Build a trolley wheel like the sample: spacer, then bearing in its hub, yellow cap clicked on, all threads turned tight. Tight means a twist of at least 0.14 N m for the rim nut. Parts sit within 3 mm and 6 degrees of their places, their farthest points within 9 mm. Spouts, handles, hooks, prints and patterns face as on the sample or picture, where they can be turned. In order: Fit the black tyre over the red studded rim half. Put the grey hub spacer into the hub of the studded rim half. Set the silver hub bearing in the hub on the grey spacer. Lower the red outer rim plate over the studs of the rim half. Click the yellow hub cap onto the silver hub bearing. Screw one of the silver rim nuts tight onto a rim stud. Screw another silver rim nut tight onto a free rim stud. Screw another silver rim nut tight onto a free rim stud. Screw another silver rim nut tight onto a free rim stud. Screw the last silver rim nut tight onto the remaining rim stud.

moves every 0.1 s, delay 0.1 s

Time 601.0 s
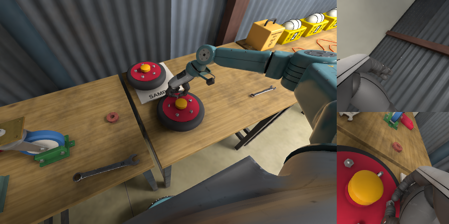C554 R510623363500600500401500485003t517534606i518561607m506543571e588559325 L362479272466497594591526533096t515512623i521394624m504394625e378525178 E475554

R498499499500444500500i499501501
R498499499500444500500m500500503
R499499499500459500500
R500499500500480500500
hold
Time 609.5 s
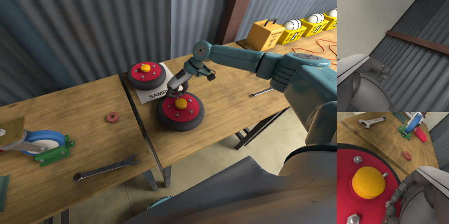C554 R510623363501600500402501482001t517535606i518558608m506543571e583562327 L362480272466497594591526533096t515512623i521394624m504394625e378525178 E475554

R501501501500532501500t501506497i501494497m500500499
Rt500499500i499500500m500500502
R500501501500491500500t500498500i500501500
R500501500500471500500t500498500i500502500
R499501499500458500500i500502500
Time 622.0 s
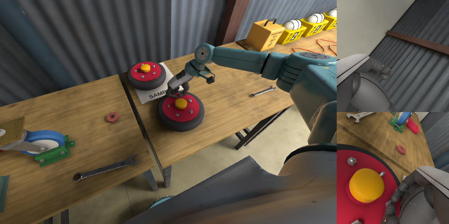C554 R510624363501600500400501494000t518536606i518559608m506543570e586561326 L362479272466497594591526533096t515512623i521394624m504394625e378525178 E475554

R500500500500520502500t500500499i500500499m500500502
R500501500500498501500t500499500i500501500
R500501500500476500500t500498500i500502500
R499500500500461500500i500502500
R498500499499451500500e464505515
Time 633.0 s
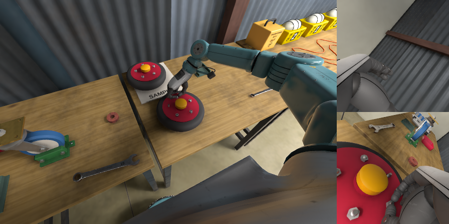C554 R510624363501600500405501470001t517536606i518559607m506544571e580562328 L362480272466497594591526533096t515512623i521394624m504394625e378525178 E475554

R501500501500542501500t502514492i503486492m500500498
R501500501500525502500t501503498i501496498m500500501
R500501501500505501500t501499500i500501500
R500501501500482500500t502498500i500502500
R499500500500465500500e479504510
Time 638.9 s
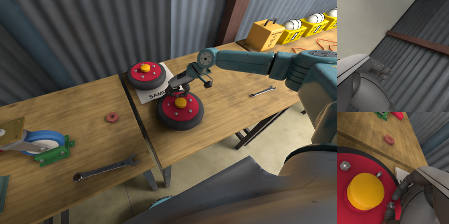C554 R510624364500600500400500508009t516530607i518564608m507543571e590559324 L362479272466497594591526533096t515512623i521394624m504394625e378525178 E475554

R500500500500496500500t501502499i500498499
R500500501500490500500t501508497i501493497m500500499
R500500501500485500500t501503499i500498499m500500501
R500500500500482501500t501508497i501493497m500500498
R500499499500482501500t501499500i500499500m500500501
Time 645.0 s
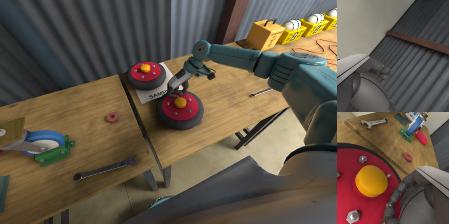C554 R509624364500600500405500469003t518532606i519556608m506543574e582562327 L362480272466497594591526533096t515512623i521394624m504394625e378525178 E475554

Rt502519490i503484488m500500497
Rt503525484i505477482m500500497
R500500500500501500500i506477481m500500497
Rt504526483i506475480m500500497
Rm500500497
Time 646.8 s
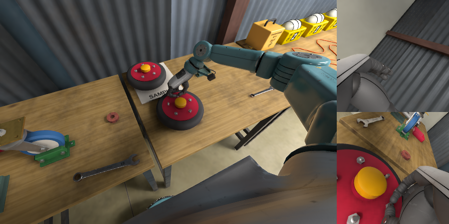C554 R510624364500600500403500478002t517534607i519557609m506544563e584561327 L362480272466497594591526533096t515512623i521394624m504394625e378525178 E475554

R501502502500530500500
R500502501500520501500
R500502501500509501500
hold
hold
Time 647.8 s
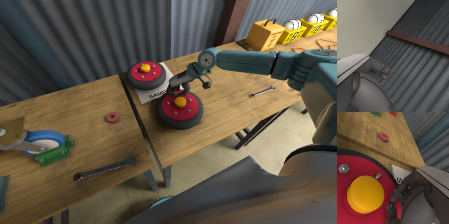C554 R510624365500600500401500515002t513534607i519557609m506545563e591558324 L362479272466497594591526533096t515512623i521394624m504394625e378525178 E475554

R500500501500499500500t500497500i500503500
R500499500500499500500t500495500i499507500m500500501
Rt502497500i499506499m500499505
Rt503499500i499504499m500500506
Rt504501499m500500506
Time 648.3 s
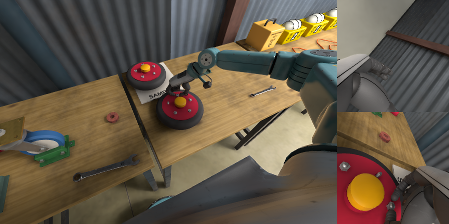C554 R510624365500600500401500513010t513529607i518564609m506544565e591558324 L362479272466497594591526533096t515512623i521394624m504394625e378525178 E475554

Ri500499499m500500506
R500495500500501500500
R500485502500502500500m500500503
R502479507501507501500
R506481513502513501500
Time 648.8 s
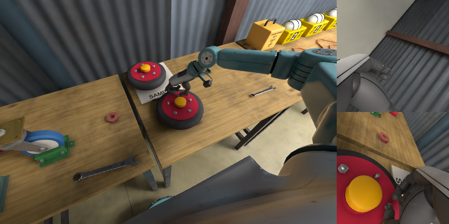C554 R510621365500600500401500515009t517530606i518564608m506543573e591557324 L362479272466497594591526533096t515512623i521394624m504394625e378525178 E475554

R508486517504517502500t500499500i500501500
R508492516506517502500
R507496515508517504500
R507497515509517505500
R508499516508517505500
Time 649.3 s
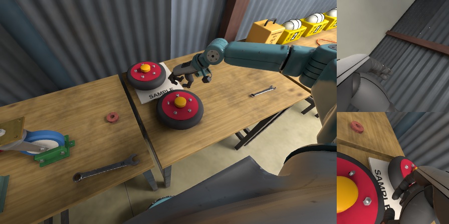C554 R514615373497600509409494541010t517529606i518565608m506543574e596554322 L362479272466497594591526533096t515512623i521394624m504394625e378525178 E475554

R509499518507517505500
R508500519506518505500
R508500518505518505500
R507501517502518505500e498505500
R507503516499519504500
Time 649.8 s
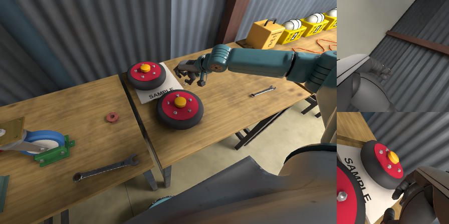C554 R518614382494597522427480565010t517529606i518565608m506543574e599557319 L362479272466497594591526533096t515512623i521394624m504394625e378525178 E475554

R506504515496519503500
R505506514493518502500
R505507514492518501500
R505508514491517500500
R505510514491517499500
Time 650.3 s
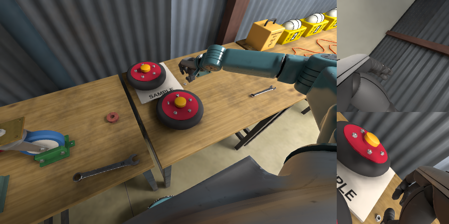C554 R521617390495599516453484587010t517529606i518565608m506543574e595560321 L362479272466497594591526533096t515512623i521394624m504394625e378525178 E475554

R504512514491517499500
R504515514492517499500
R505518514494517499500
R505520513496515499500
R504518510498511499500
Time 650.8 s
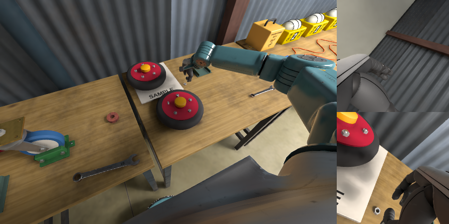C554 R524624397499600502481498598010t517529606i518565608m506543574e585563326 L362479272466497594591526533096t515512623i521394624m504394625e378525178 E475554

R503512506500507499500
hold
hold
R500500500500500500500
hold
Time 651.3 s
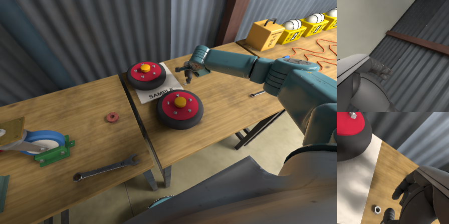C554 R525629400500600500493500600010t517529606i518565608m506543574e580566327 L362479272466497594591526533096t515512623i521394624m504394625e378525178 E475554

R500502500
R498508499
R496515498e495503501
R496517498
R497516499t500502500i500497500
R498514499t500505500i500495500
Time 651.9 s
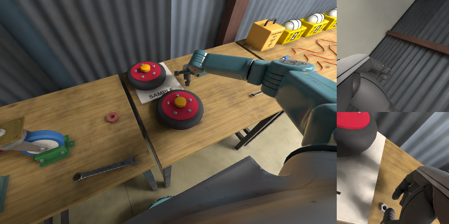C554 R524634399500600500493500600010t517529606i518565608m506543574e579567327 L362479272466497594591526533096t515512623i521394624m504394625e378525178 E475554

R499510499i500495500
Ri501495500
Ri501495500
Rt501501500
R501501500t501498499i500499499
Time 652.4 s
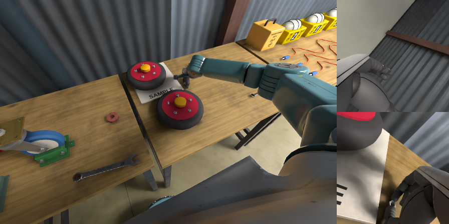C554 R523638399500600500493500600003t517534606i518559608m506543574e577569326 L362479272466497594591526533096t515512623i521394624m504394625e378525178 E475554

Rt501501498i500498498m500500499
Rt500504497i500496497m500500497
Rt500505498
Rt500505498i501494498m500500497
Rt500505498m500500497
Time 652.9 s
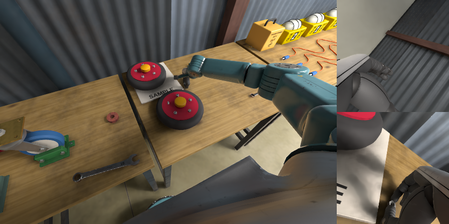C554 R524638399500600500493500600002t518534605i518558607m506543572e577569326 L362479272466497594591526533096t515512623i521394624m504394625e378525178 E475554

Rm500500497
Rm500500497
hold
R500499500m500500497
R499490498500499500500
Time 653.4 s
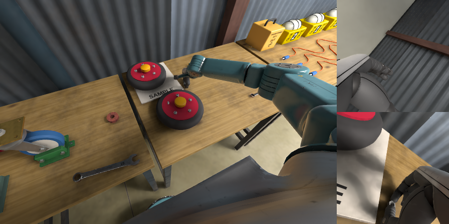C554 R524638399500600500493500600002t518534606i518558608m507544567e577569326 L362479272466497594591526533096t515512623i521394624m504394625e378525178 E475554

R497479495501499501500
R494467488504498501500m500501498
R492461482507498502500
R491463479511498504500
R491470476514497505500i501493496m500501498
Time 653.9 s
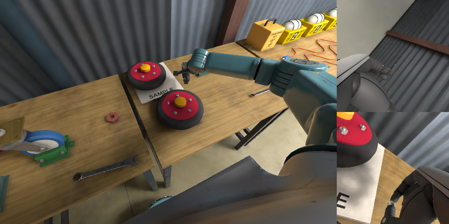C554 R521624393498600508490492599002t518534606i518558608m507544564e584565325 L362479272466497594591526533096t515512623i521394624m504394625e378525178 E475554

R487477470514496504500
R483482464510496503500e512499494
R480489459501496500500e501498500
R478495458492496496500
R477501459486496494500
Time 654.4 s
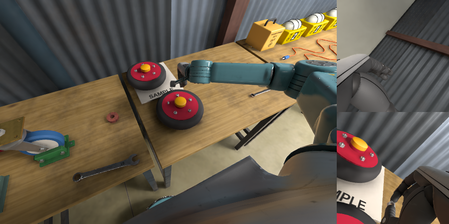C554 R513614376492597522484477596003t518534606i518558608m507545562e591564322 L362479272466497594591526533096t515512623i521394624m504394625e378525178 E475554

R479503462484496494500
R481506465487497495500
R483507468491497497500
R487507475
R492505484
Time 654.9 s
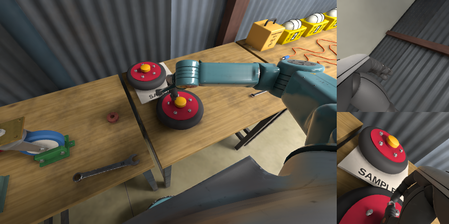C554 R503616357500600501478499597003t518534606i518558608m507545562e583566325 L362479272466497594591526533096t515512623i521394624m504394625e378525178 E475554

R497503492499499500500
R499502497
hold
hold
hold
R497506500500498500500
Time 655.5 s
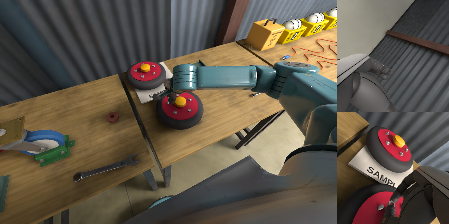C554 R502618354500600500477500597003t518534606i518558608m507545562e581567325 L362479272466497594591526533096t515512623i521394624m504394625e378525178 E475554

R495511500500496500500e497501501
R496512499
R499508500
R500508500
R500507500
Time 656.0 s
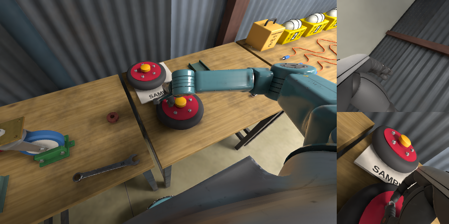C554 R500622354500600500473500596003t518534606i518558608m507545562e581568325 L362479272466497594591526533096t515512623i521394624m504394625e378525178 E475554

R500504500
hold
hold
R500500500500522500500t500508496i502490494m500500501
R501500499500545500500t500509495i503489493
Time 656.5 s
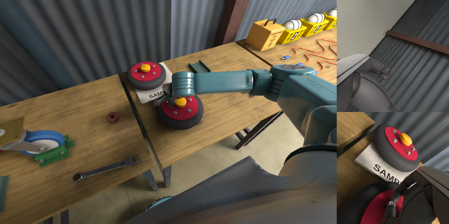C554 R500623354500600500476500597003t518534606i518558608m507545562e580569325 L362479272466497594591526533096t515512623i521394624m504394625e378525178 E475554

R500500499500556499500t500511495i503488493e450520502
R500500498500554499500t500508496i501491495
R499499499501536499500t501503499i496497499
R500498499501512499500t502499500i493502501
R501498500500483500500t502498500i497502500
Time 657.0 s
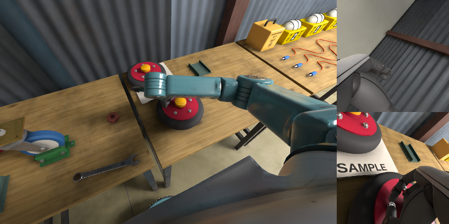C554 R500623353500600500551500586002t516534606i520557608m507545563e561578325 L362480272466498594591526533096t515512623i521394624m504394625e378525178 E475554

R500499500500460500500t501497500i499503500e536484504
R500500501500449500500i499503499
R500500501500446500500t500499500i499504500m500499502
R499500501499446501500m500499505
R499499500500449501500t500503500i501497500m500498511e537478494
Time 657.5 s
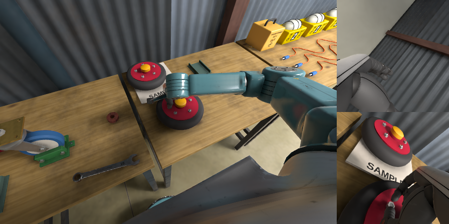C554 R500623354501600500480500598007t518531606i518562608m507545564e576571326 L362479272466497594591526533096t515512623i521394624m504394625e378525178 E475554

R500499501500467501500t500505500
R500499501500489501500
R500501500499517500500t500504498i500496497m500501501
R500500500500540500500t502511493i502489493m500500497
R500500500500551500500t503519488i504483488
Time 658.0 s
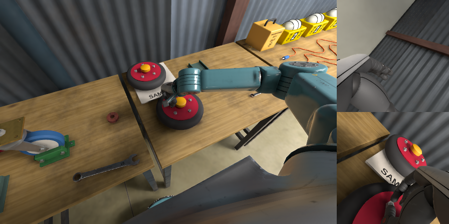C554 R500623354500600499459501591002t517535606i518558608m507543574e585566324 L362479272466497594591526533096t515512623i521394624m504394625e378525178 E475554

R500500499501554500500t503521487i504481487m500500497e455520506
R500500499501555500500m500500497
R500500499501552500500t502516491i503485491
R500500499500534500500t501506497i501495497m500499500
R500500500500512499500t500499500i499500500m500500502
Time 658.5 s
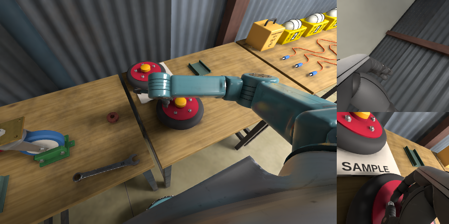C554 R501623353499600500547500588001t517535606i519558608m507543569e564577326 L362479272466497594591526533096t515512623i521394624m504394625e378524178 E475554

R499500501500483499500t500498500i499502500e513491503
R499500501500460500500t500497500
R500500501500449500500i500502499
R501500501500447500500t500499500i500502500m500500501
R500500501500446501500i500502500m500500502e545477495
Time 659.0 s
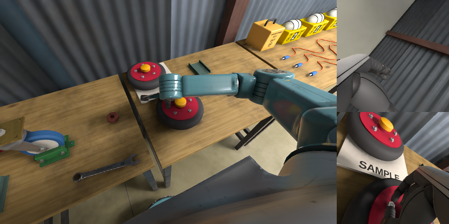C554 R500623354501600500499500600005t517532606i518560607m507543571e571573326 L362479272466497594591526533096t515512623i521394624m504394625e378525178 E475554

R499499501499449501500t500503500i500497500m500500503
R500499501500466501500t500502499i500498499
R500499501500489501500t501509496i501491496m500500499
R500500500500517500500t500501500i500499500m499500500
R500500500500540500500t501509496i501492497m500500498
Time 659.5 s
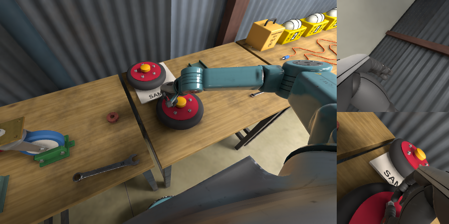C554 R500623354500600500447500585002t518534606i518558607m507543573e586565324 L362479272466497594591526533096t515512623i521394624m504394625e378525178 E475554

R500500499500552500500t502517491i503486492m500500497e461519506
R500500499500554500500t503521486i504482487
R499501499500554500500t503520487i504483488m500500497
R499501499501551500500t502516491i503486492
R499501499501534500500t501506498i501495498m500500501e468511499
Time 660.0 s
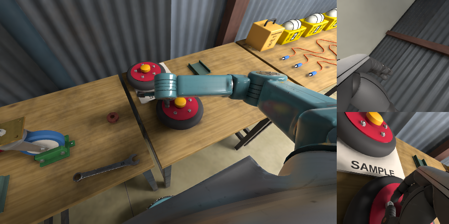C554 R500623354500600500533501594001t517535607i518558607m507543570e568575326 L362480272466497594591526533096t515512623i521394624m504394625e378525178 E475554

R499501500500512499500t500499500i500501500
R499501501500483500500t500498500
R499501501500461500500t500497500i500502500
R501500501500449500500i500502500
R501500501500446500500i499503500e548477498
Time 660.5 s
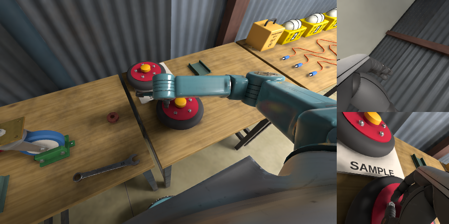C554 R500623354500600500518500598004t517533607i518560608m507543571e567575326 L362479272466497594591526533096t515512623i521394624m504394625e378525178 E475554

R500500501500446500500m500500502
R499499501499450500500t500503499i500497500m500500503
R499499500499466501500t501503498i501497499
R500499500500488501500t502510495i502491496m500500499
R500501500500517501500t501500500i500499500m500500501
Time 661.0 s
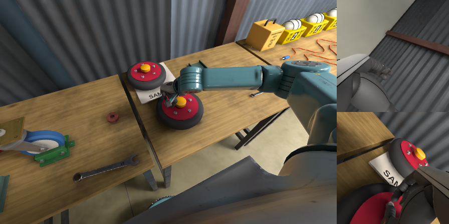C554 R500623354500600500444500583002t517534606i519559607m507543573e586566324 L362479272466497594591526533096t515512623i521394624m504394625e378525178 E475554

R500500500500540500500t501507497i501493497m500500499e474515505
R500500499500552500500t502515492i503486492m500500497
R501500499500555500500t503521487i504481487
R500500499500555500500t502520487i504482487m500500497e451519503
R500500499501551499500t501516491i503485491
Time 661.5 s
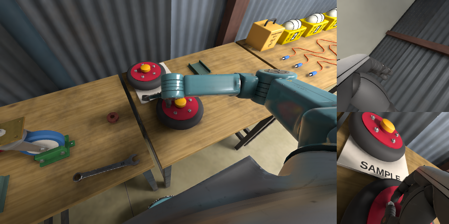C554 R500623353499600499515501599001t518535606i518558608m507543570e573573326 L362480272466497594591526533096t515512623i521394624m504394625e378525178 E475554

R500500499501534499500t500506497i501495497m500500501
R500500500500512500500t500499500i499500500
R500501501500483500500t500498500i499501500
R500501501500460500500t500497500i499503500
R500500501500449500500e546480501
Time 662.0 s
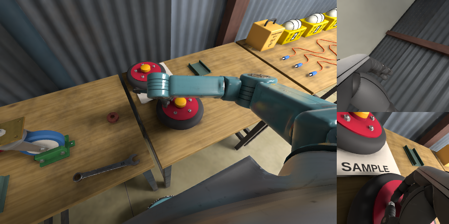C554 R500623353500600500535500594002t518534606i518559608m507543571e563577326 L362480272466497594591526533096t515512623i521394624m504394625e378525178 E475554

R500500501500447500500
R500500501500446500500i500501500m500500502
R500499500500449500500t500503500i501497500m500500504
R500499500500467501500t500502499i500498499e523485496
R500499501500489501500t501509496i502491496m500501500
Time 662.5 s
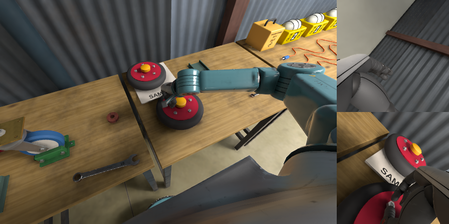C554 R500623354501600501448500586004t518533606i518560608m507543573e584567324 L362479272466497594591526533096t515512623i521394624m504394625e378525178 E475554

R500500500499517501500t500503500i500498500m499501500
R500500500499540500500t500506497i501493497m500500499
R500500499500551500500t501515492i502487492m500500497e461520507
R500501499501554500500t503520487i504481487
R500501499501555500500i504482488m500500497
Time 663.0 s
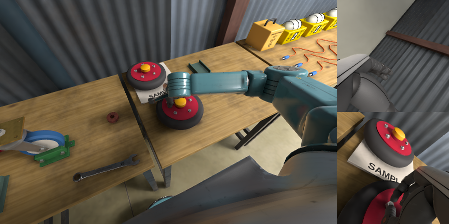C554 R500623354500600500495500600001t518535606i520558607m506544572e577570326 L362479272466497594591526533096t515512623i521394624m504394625e378525178 E475554

R500501499500552499500t502516491i501485491e452517499
R500501499500534499500t501506497i501495497m500500501
R500501499500512499500t501500500i501500500
R500501500500483500500t501498500i501501500
R500501501500460500500t500497500i500502500
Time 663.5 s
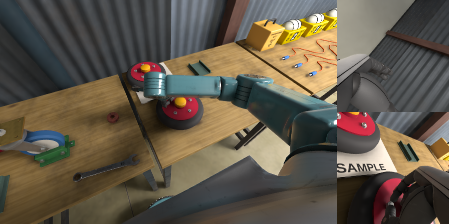C554 R500623353500600500549500587001t518535607i519558608m507544571e560577326 L362480272466497594591526533096t515512623i521394624m504394625e378525178 E475554

R500500501500449500500t500497500e547481501
R500500501500446500500i501502500
R500500501499446501500i500502500m500500502
R500499501500450501500i499502500
R500498501500468501500m500500502
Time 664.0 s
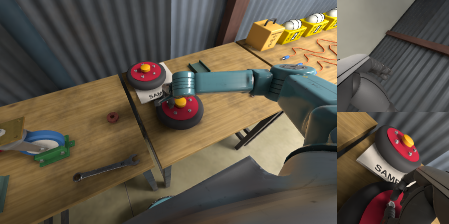C554 R500623354501600500462501592005t518532606i520561608m507544572e581569325 L362479272466497594591526533096t515512623i521394624m504394625e378525178 E475554

R500499501500487501500i498501500
Rm500500501
hold
R500500500
R500500500500499500500t500505500i501495500
R500500500500498500500
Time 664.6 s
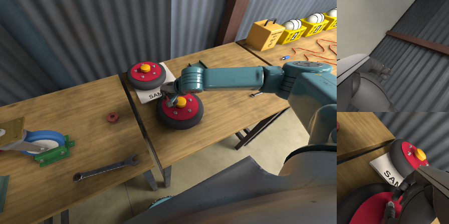C554 R500623354500600500444500583006t518532606i518562608m507544574e586566324 L362479272466497594591526533096t515512623i521394624m504394625e378525178 E475554

R501500500500510500500t500501500i500499500e494500503
R501500500500531500500t500505497i500497497m500500499
R500501500500547500500t501512492i502490493m500500497
R500500499500553500500t503520487i504482488
R499500499500554499500t503521487m500500497e451520504
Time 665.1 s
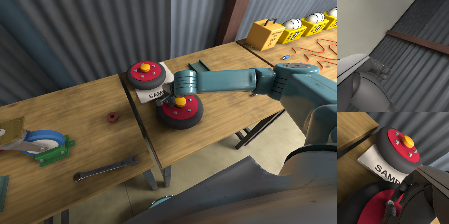C554 R501623354500600500477500597001t518535606i518559607m507544573e580569325 L362479272466497594591526533096t515512623i521394624m504394625e378525178 E475554

R499500500500554499500i504481488m500500497
R499500499501543499500t501511494i502490495m500500499
R499500499501524500500t500500499i500500499m500500501
R499500500500497500500t500499499i500501499m500500502
R499500501500470500500t500498499i500502499e526488503
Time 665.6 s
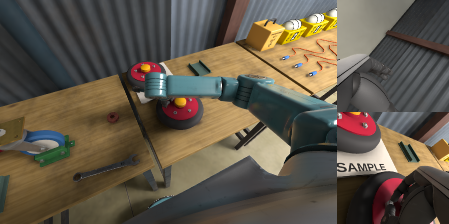C554 R501623353500600500551500586001t518535606i519559608m507544570e560578326 L362480272466497594591526533096t515512623i521394624m504394625e378525178 E475554

R500500501500453500500t500498500i500502500
R501500501499447500500
R500500501499446500500m500500501e546478496
R499500501500446500500t500499501m500500502
R499500500500457501500t500502501i500498501m500500503
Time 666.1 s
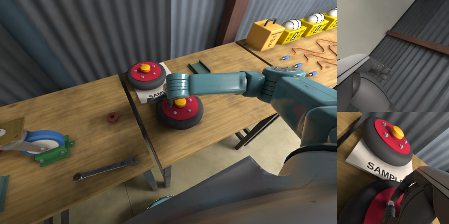C554 R500623354501600500480500598004t518534606i518561607m507544571e579570326 L362479272466497594591526533096t515512623i521394624m504394625e378525178 E475554

R500499500500476501500t500505498i500496498m500500501
R500500500500503501500t500502500i500499501m500500501
R500501500500530500500t500503498i501497498e482510504
R501501499500547500500t501511494i502490495m500500498
R501500499500553500500t502518489i504482489m500500497
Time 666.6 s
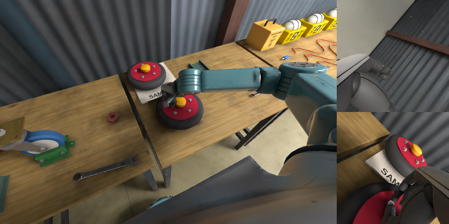C554 R500624354500600500459500591001t518535606i518560608m507544574e583567325 L362479272466497594591526533096t515512623i521394624m504394625e378525178 E475554

R500500499500555500500t502520487i504480487e453521505
R500500499500555500500t502520487m500500497
R500500499501543499500t501511494i502489494m500500499
R500500499500524499500t500500499i500500499m500500501
R500500500500497500500t500499500i500501500m500500502
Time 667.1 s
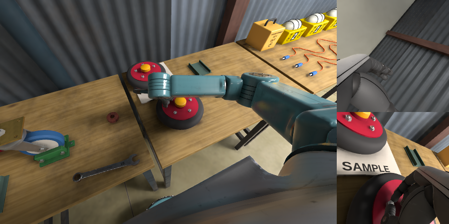C554 R501623353500600500546500589001t518536606i518559608m507544570e562577326 L362479272466497594591526533096t515512623i521394624m504394625e378524178 E475554

R500500501500470500500t500498500i500502500e527488502
R501500501500453500500t500498500i500502500
R501500501500447500500
R500500501500446500500e546478496
R499499501500446501500t500499500i500501500m500500502
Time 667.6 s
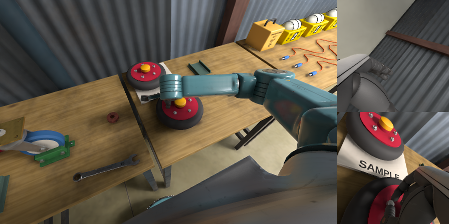C554 R500624354500600500499500600004t518534606i518561608m507544572e574572326 L362479272466497594591526533096t515512623i521394624m504394625e378525178 E475554

R499499501500457501500t499500500i500499500m499500503
R500499500500476501500t500505498i501495498m499500501
R500500500500503501500t499502500i500498500m500500501
R500501500499530500500t500503499i500497499
R500501499499547500500t501511495i502490495m500500498e466517507
